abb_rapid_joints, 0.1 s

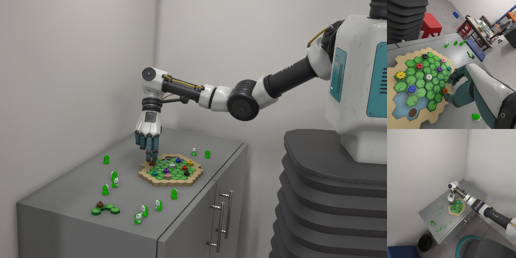R joints 43 27 56 57 -107 -97, 506 -368 45, 1 0 -100, -1 100 0, 27, tips 15 26 125, 24 67 125, 6 69 126, -10 43 57, -22 41 51. Torso joints 367. Base. Camera 390 1076 607, 0 -95 -31, -100 -2 7
MoveAbsJ [42.9,26.9,55.5,57.3,-106.6,-97.0], vmax, fine, tool0;
g_MoveTo 27.0;
Set_thumb [15.3,26.0,124.7];
Set_index [24.0,66.6,125.2];
Set_middle [6.4,69.3,125.7];
Set_ring [-9.9,42.9,57.4];
Set_little [-22.0,41.0,51.1];
Set_torso [367.3];
Set_base [0.0,0.0,0.0];

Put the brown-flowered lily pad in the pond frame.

MoveAbsJ [40.4,23.5,63.0,56.7,-104.6,-87.4], vmax, fine, tool0;
g_MoveTo 36.5;
Set_thumb [15.3,20.5,124.5];
Set_index [23.9,72.4,125.0];
Set_middle [6.4,72.7,126.0];
Set_ring [-9.9,39.9,62.9];
Set_little [-21.4,39.4,56.3];
Set_base [-0.1,-0.1,0.0];
